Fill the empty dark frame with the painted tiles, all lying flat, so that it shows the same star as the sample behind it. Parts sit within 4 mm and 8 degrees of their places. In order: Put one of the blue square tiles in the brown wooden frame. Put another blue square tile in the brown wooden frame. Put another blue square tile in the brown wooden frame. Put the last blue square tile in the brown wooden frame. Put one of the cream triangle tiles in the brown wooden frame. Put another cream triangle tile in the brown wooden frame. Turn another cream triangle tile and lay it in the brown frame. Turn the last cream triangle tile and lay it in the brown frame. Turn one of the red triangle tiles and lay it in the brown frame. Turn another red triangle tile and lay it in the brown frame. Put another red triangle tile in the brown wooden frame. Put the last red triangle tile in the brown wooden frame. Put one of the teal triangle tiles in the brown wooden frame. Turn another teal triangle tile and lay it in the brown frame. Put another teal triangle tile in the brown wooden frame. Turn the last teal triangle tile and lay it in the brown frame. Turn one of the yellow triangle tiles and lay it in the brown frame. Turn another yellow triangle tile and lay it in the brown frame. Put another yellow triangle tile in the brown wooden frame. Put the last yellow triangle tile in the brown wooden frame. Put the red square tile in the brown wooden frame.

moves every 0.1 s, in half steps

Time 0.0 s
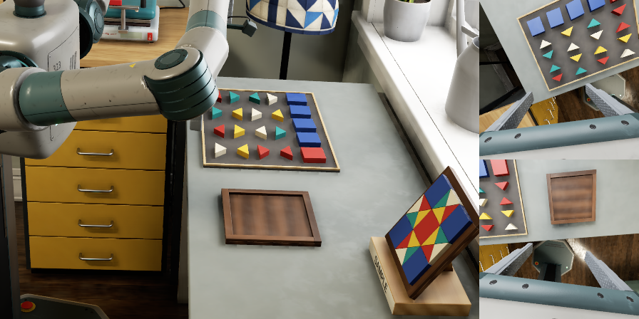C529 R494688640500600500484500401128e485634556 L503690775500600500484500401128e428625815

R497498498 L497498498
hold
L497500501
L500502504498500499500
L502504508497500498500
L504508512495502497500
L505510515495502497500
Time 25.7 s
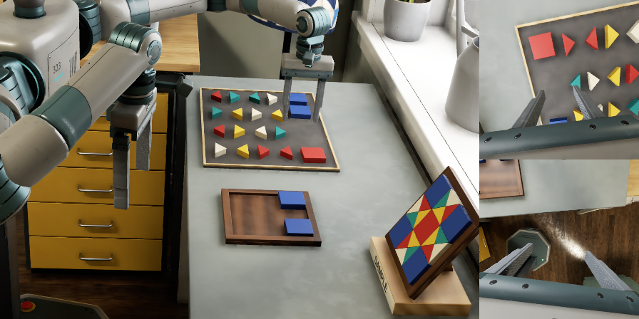C529 R466688560500600500484500401128e420653497 L558728729500600500400500497069e495663787

L513506637501502498500e454504552
L512508629
L511510617
L508512594
L506512571
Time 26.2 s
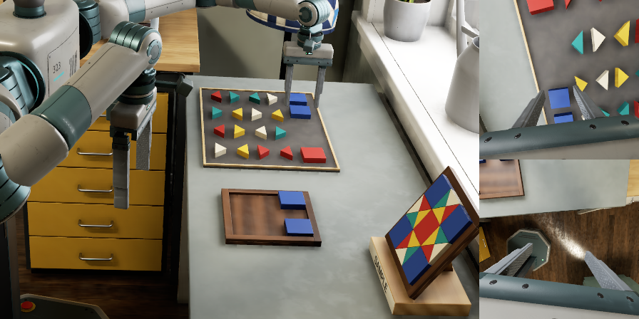C529 R466688560500600500484500401128e420653497 L561730754500600500400500497069e486665797

L502512546
L502510527
L500506512
hold
hold
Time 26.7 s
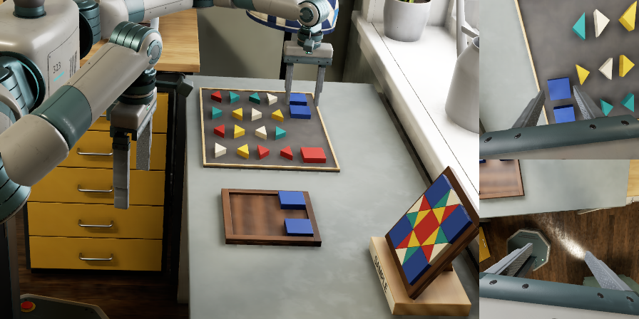C529 R466688560500600500484500401128e420653497 L561732761500600500400500497069e485666798

hold
L497512501
L497526501
L498532499
L498528499
L498518499
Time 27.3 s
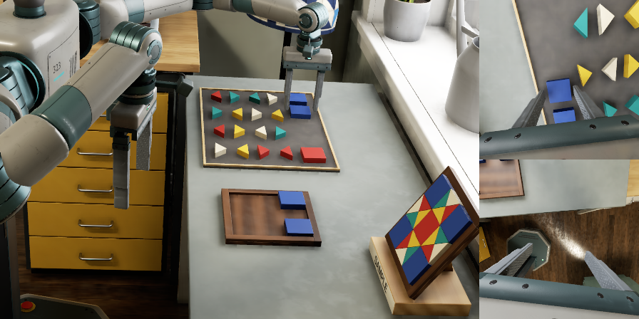C529 R466688560500600500484500401128e420653497 L561736761500600500400500497069e485668798

hold
hold
hold
L498498499500500500481
hold
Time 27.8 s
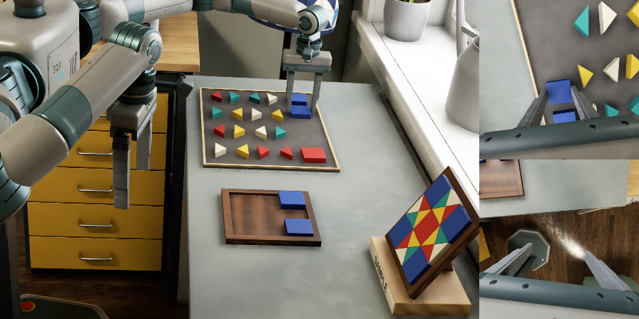C529 R466688560500600500484500401128e420653497 L561738761500600500400500497058e485668798

hold
hold
L497492501
L497482501
L495470490
L489462468e511484490
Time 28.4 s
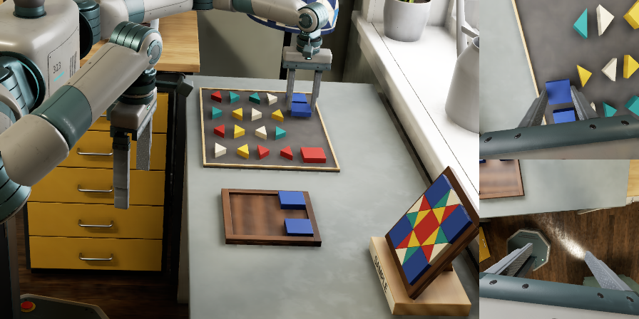C529 R466688560500600500484500401128e420653497 L561735760500600500400500497055e485668798

L481458435e518478483
L473462402
L466468379
L462474367
L459480360
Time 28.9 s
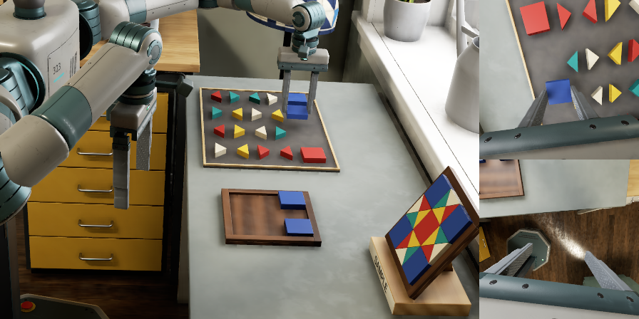C529 R466688560500600500484500401128e420653497 L556729741501600501400501497055e489664794

L458484357e552490442
L459488356499498502500e552486438
L459488356
L459490356
L459492356
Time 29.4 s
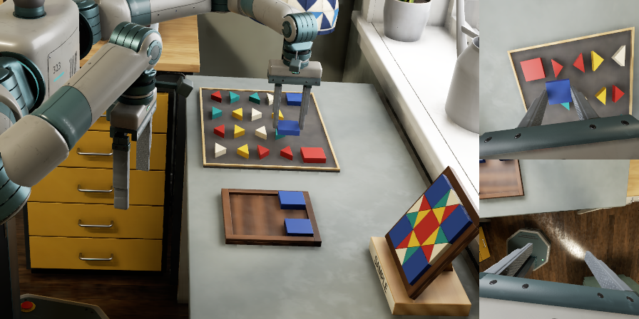C529 R466688560500600500484500401128e420653497 L548727709500600501400500496055e500662781

L458494357
L458494357497498501500e554490404
L460494358
L460496358
L460498358
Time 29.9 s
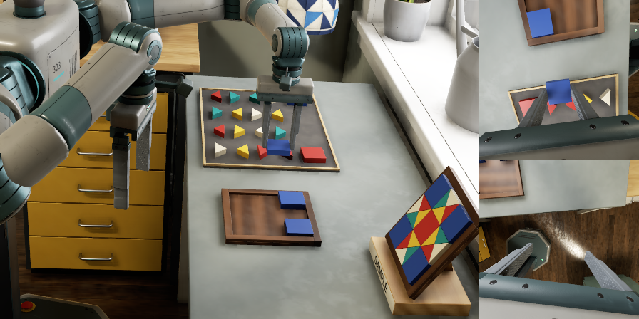C529 R466688560500600500484500401128e420653497 L540726679500600500400500495055e511660762

L459500356
L459500356498498499500e537496375
L458500357e531492369
L460500358
L460502358
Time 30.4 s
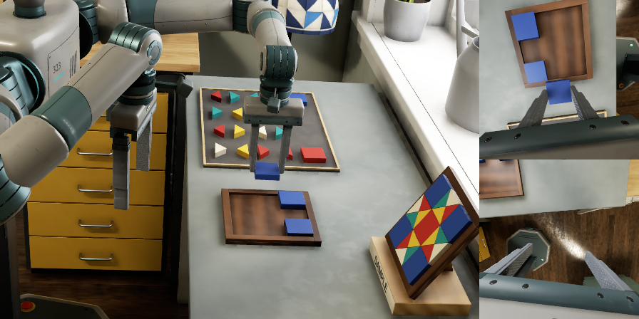C529 R466688560500600500484500401128e420653497 L533726652500600500400500495055e518659736

L460506358
L460508358
L461510364498498499500
L464512370e491506373
L467514389
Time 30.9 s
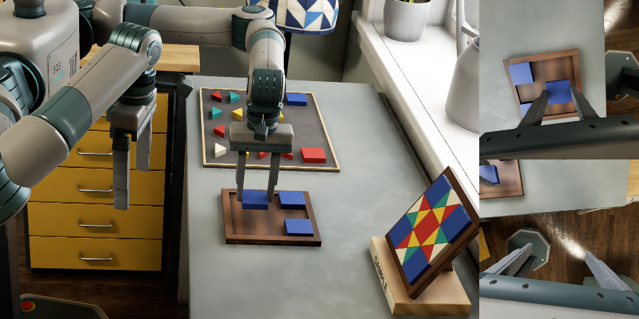C529 R466688560500600500484500401128e420652497 L525729621500600500400500494055e519661708

L473514413
L482514442
L489514468
L493510484
L496506495
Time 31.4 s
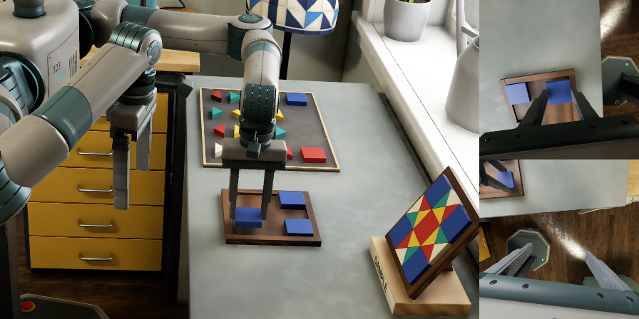C529 R466688560500600500484500401128e420652497 L522732610500600500400500494055e518662696

hold
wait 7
L500498504
L501500505500498500500
L501504505
L500508504
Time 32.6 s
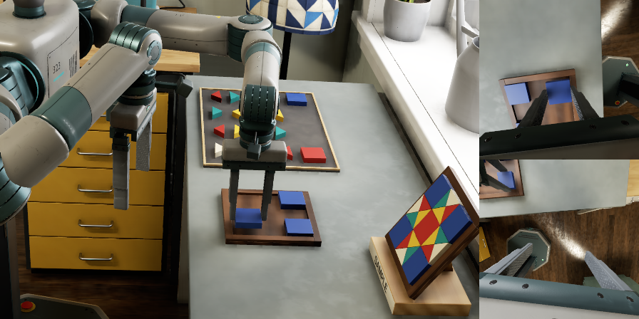C529 R466688560500600500484500401128e420652497 L522732611500600500400500493055e518663696

L498512503
L498514503
L497518501
L496518500
L494516499
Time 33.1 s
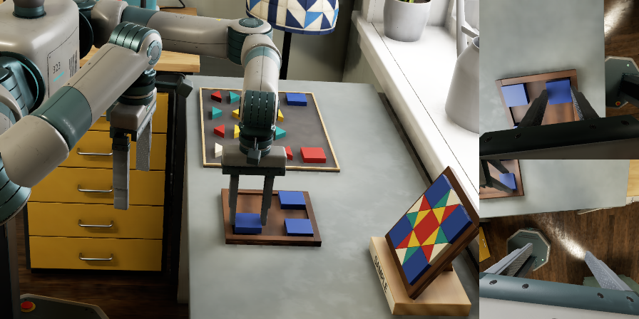C529 R466688560500600500484500401128e420652497 L522736611500600500400500493055e518665696

L492510498
hold
hold
L499498502
L499498502
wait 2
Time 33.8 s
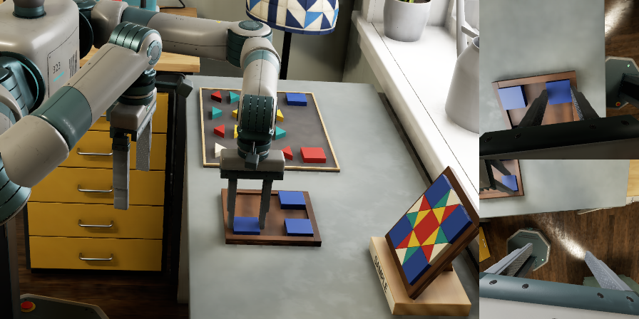C529 R466688560500600500484500401128e420652497 L522737610500600500400500493055e518666695

L499498502500500500510
L499498502500500500507
hold
hold
L498492503
L498482503
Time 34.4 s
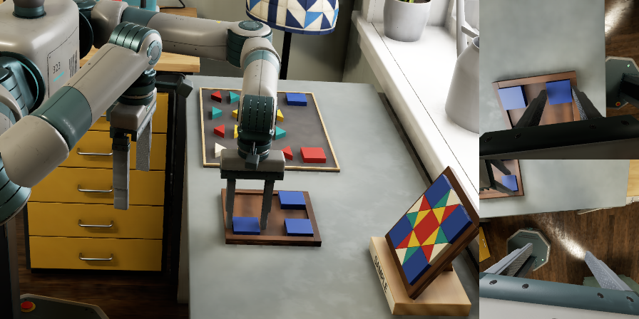C529 R466688560500600500484500401128e420652497 L522737610500600500400500493062e518666695

L501474517
L506470541
L515472572e511480563
L522474602e513478594
L527476624500500500507
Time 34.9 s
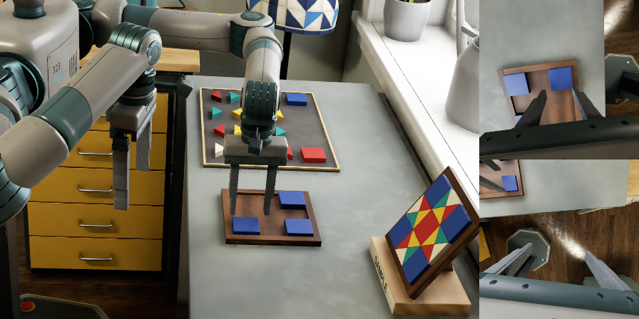C529 R466688560500600500484500401128e420653497 L523733617500600500400500493062e519662705

L527480636
L527484641
L528488642
L530488643502502501500
L530490643e481498627
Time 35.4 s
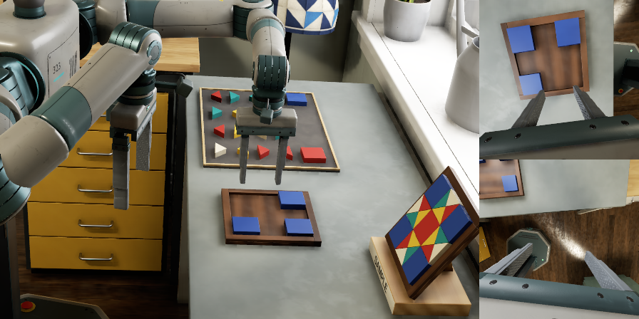C529 R466688560500600500484500401128e420653497 L530729647501600500400500493069e519661732

L530492643e474494627
L530492643
L530494643
L530494643
L530494643
